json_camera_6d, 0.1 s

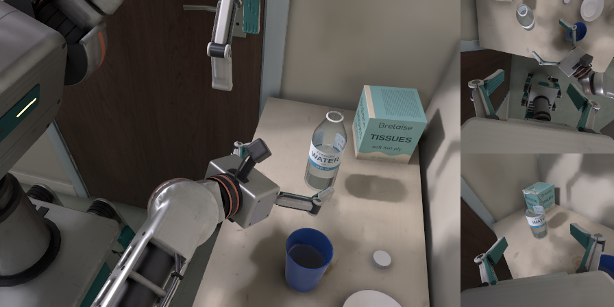R 113 27 668, 67 -18 72, 69 52 -51, 144. L 12 -141 553, 1 69 72, -28 70 -66, 144. Camera 629, -1 -69 -72
{"right": {"position": [0.113, 0.027, 0.668], "rotation": [0.280, -0.837, -0.471, 0.689, 0.517, -0.508], "gripper": 0.144}, "left": {"position": [0.012, -0.141, 0.553], "rotation": [0.959, 0.195, -0.205, -0.283, 0.696, -0.661], "gripper": 0.144}}

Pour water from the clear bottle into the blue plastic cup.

{"right": {"position": [0.110, 0.026, 0.668], "rotation": [0.282, -0.836, -0.472, 0.690, 0.518, -0.506], "gripper": 0.144}, "left": {"position": [0.012, -0.142, 0.553], "rotation": [0.959, 0.194, -0.205, -0.282, 0.696, -0.661], "gripper": 0.144}}
